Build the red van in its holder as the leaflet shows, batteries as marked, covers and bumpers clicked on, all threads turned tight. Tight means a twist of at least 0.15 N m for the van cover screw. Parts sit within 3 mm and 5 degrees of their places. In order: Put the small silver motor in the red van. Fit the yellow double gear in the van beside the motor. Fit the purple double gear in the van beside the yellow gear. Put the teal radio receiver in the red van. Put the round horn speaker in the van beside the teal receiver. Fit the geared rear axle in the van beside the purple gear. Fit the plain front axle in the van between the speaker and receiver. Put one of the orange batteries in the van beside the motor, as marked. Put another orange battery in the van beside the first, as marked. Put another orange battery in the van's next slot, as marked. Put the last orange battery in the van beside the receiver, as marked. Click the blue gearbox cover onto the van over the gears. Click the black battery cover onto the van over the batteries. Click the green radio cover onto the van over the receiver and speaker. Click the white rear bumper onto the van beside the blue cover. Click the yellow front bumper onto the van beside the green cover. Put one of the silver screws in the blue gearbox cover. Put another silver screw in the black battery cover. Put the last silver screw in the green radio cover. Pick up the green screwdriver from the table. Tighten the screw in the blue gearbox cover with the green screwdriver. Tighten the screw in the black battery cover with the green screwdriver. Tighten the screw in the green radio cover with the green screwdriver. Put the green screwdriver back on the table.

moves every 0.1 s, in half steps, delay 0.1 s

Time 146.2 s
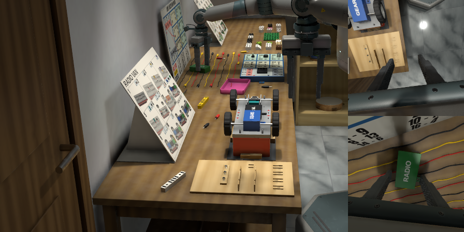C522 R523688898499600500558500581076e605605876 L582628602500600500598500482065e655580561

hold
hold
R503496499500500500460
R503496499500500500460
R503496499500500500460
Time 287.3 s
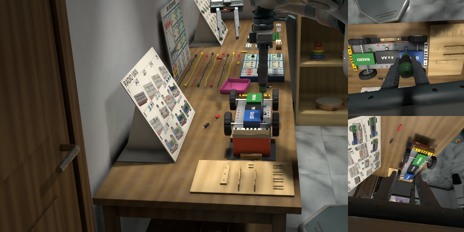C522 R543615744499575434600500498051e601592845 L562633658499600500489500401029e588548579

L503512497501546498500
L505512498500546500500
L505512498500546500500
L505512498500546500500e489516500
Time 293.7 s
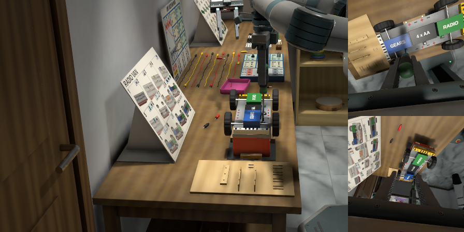C522 R543615744499575434600500498051e601592845 L562634658500600500538500593029e578573575

L501506496500542500500e498510499
L501506496501532503500
hold
L501506498
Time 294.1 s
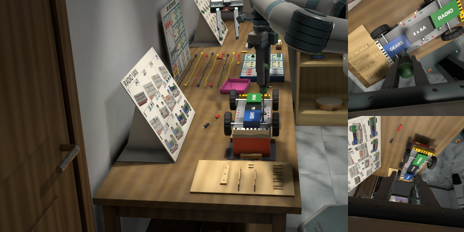C522 R543615744499575434600500498051e601592845 L562634658500600500557500582029e578574575

hold
L499506497500502500500
hold
hold
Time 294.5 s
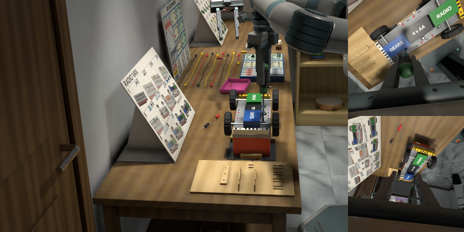C522 R543615744499575434600500498051e601592845 L562634658500600500559500580029e578574575

L501506498499516502500
L501506498499528502500
L501506498499526502500
hold
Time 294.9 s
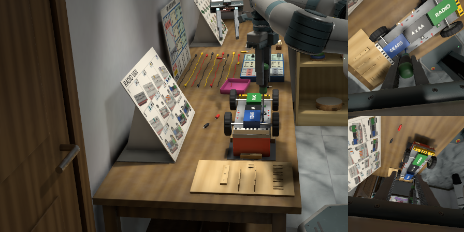C522 R543615744499575434600500498051e601592845 L562634658501600500565500576029e577574575

hold
hold
L501506498501518503500
L501506498501530503500
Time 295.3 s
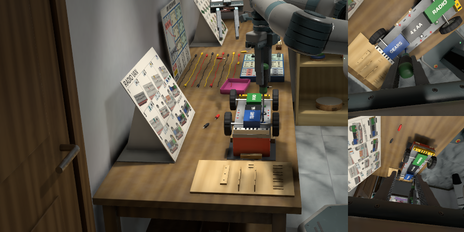C522 R543615744499575434600500498051e601592845 L562634658501600500569500572029e577575575

L501506498501528503500
hold
hold
hold
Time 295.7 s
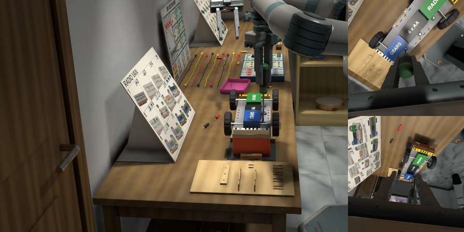C522 R543615744499575434600500498051e601592845 L562634658500600500578500563029e577576575

hold
L499506497500516500500
L499506497500528500500
L501506498499528502500
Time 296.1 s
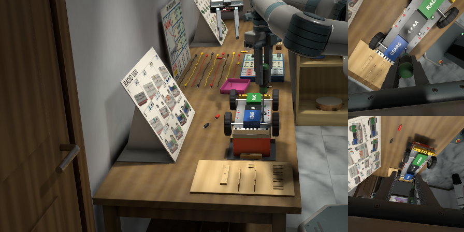C522 R543615744499575434600500498051e601592845 L562634658501600500580500559029e577576575

hold
hold
hold
hold
